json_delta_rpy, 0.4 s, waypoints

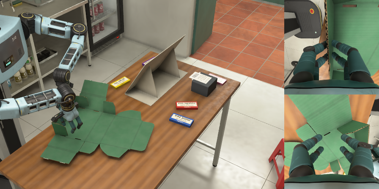R 478 -151 904, -10 15 -98, -89 42 16, 45, tips 19 -30 131, 19 30 131, -19 31 131, -19 -30 131. L 363 11 835, 0 -6 -100, 100 0 0, 0, tips 19 5 130, 19 -7 130, -19 -7 131, -19 6 130. Base. Camera 1140 -1170 1984, -23 76 -61, 96 29 0

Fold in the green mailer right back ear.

{"right": {"position": {"x": 31.8, "y": -21.2, "z": -3.1}, "rotation": {"roll": 4.2, "pitch": 5.6, "yaw": -18.6}, "index": {"index_x": 0.0, "index_y": 1.2, "index_z": -0.5}, "middle": {"middle_x": 0.0, "middle_y": -0.7, "middle_z": 0.4}, "ring": {"ring_x": 0.0, "ring_y": 0.0, "ring_z": 0.1}}, "left": {"position": {"x": -0.4, "y": 3.6, "z": 5.1}, "rotation": {"roll": -3.7, "pitch": 0.1, "yaw": -0.1}, "thumb": {"thumb_x": 0.0, "thumb_y": -25.0, "thumb_z": -16.0}, "index": {"index_x": 0.0, "index_y": 38.8, "index_z": -33.8}, "middle": {"middle_x": 0.0, "middle_y": 38.8, "middle_z": -33.8}, "ring": {"ring_x": 0.0, "ring_y": -37.7, "ring_z": -32.8}}, "base": {"forward": 0.0, "left": -0.1, "turn_left": 0.0}}
